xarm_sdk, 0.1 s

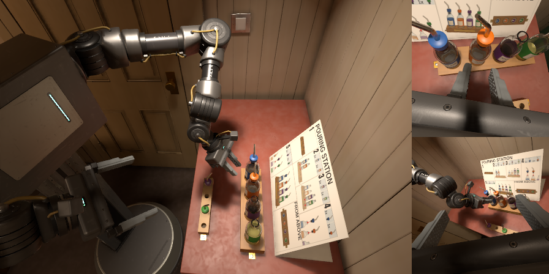R 445 7 515, 37 84 -40, 81 -50 -31, 110. L 523 308 202, 60 5 -80, 9 -100 1, 30. Base. Camera 709 -110 944, -37 52 -77, 87 49 -8
right.set_servo_cartesian([444.9, 6.7, 514.6, -142.5, -59.7, 24.7])
right.set_gripper_position(850)
left.set_servo_cartesian([523.1, 308.1, 201.8, 179.5, -36.7, 5.2])
left.set_gripper_position(231)
base.move(0.0, 0.0, 0.0)

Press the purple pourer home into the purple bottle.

right.set_servo_cartesian([444.5, 6.3, 514.7, -142.5, -59.8, 24.7])
left.set_servo_cartesian([498.2, 311.3, 185.5, 179.4, -37.7, -5.2])
